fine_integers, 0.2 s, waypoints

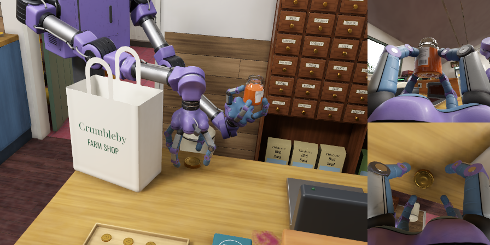R 773 -66 37, 1 0 -100, -97 -23 -1, 119, tips 0 -72 179, 67 0 179, 0 66 179, -66 0 179. L 786 250 188, 55 -20 81, -78 -48 40, 71, tips 0 44 179, 45 0 178, 0 -47 178, -43 0 178. Camera 1597 -890 732, -65 62 -44, 68 73 4
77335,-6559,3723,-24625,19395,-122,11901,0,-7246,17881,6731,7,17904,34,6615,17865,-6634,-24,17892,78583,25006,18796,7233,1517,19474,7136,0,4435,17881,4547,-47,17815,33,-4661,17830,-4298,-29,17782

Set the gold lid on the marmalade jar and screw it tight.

77170,-6409,3323,-24709,19287,-121,10829,0,-6846,17881,5831,7,17804,34,5815,17765,-5734,-24,17792,78605,24985,18927,7222,1509,19477,5653,200,1234,16378,-150,755,14918,42,-663,16116,-1102,-232,16288
